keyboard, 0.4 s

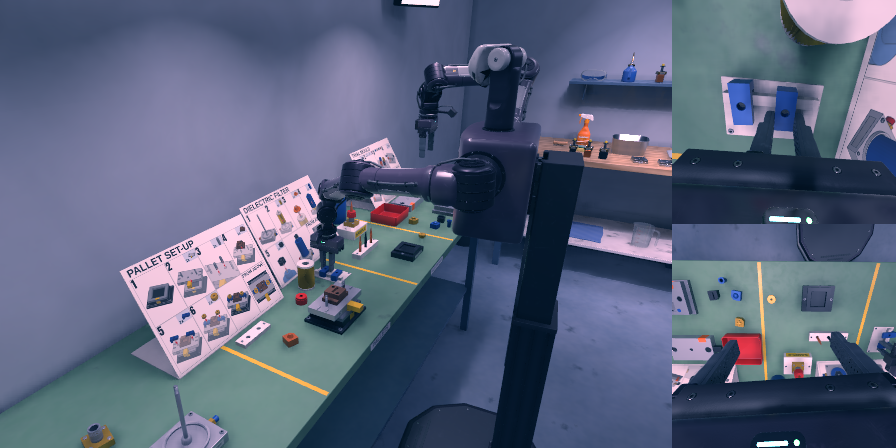R 332 387 1593, 0 100 0, -43 0 -90, 110. L -42 738 1346, -1 100 1, -86 -1 51, 21. Base. Camera 766, -1 39 92, 100 2 0

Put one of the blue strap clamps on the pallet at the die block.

L> r1 s1 x12
